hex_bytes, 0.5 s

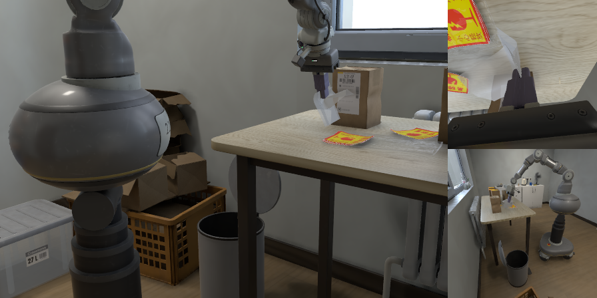R 275 198 1360, 18 95 25, -81 0 59, 2. Camera 1061, -1 25 97, 100 2 0

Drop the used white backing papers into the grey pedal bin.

7D795A812800800800FFF
